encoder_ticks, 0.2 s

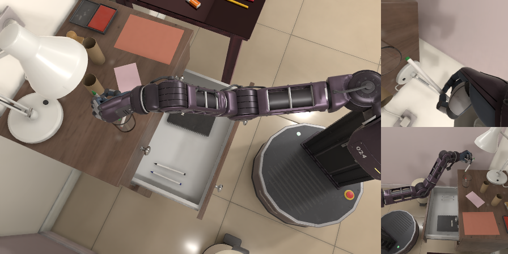R joints 69 32 -2 68 -1 -66 -70, 651 -512 1023, 29 -92 -27, 94 32 -7, 0, tips 15 29 91, 16 45 91, 6 37 53, -9 36 47, -18 35 43. Torso joints 471. Camera 618 -151 1657, -17 -26 -95, -83 56 0
2834,2410,2028,2825,2037,1298,1249,0,15,29,91,16,45,91,6,37,53,-9,36,47,-18,35,43,471

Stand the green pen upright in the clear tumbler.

2833,2431,2020,2788,2053,1353,1215,0,16,37,87,17,38,87,6,37,53,-9,36,47,-18,35,43,471
